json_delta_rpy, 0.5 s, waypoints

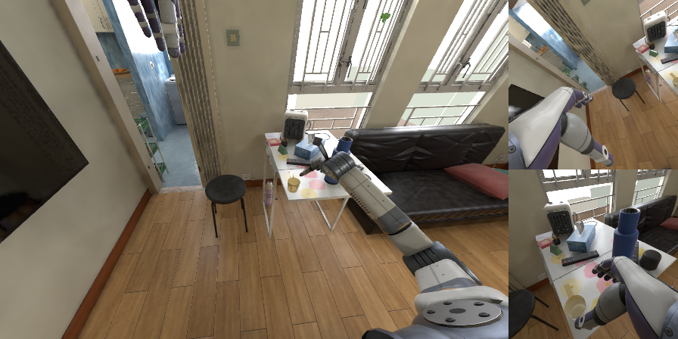R 629 -435 904, 57 29 -77, 46 -89 0, 87, tips 15 -4 125, 21 97 126, 4 97 126, -13 98 122, -27 95 107. L 485 -6 1349, 0 0 -100, -100 0 0, 96, tips 15 12 123, 21 -106 124, 4 -106 125, -13 -107 122, -28 -104 102. Camera 133 -26 1356, 76 -24 -61, -30 -95 0

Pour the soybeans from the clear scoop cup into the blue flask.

{"done": true}
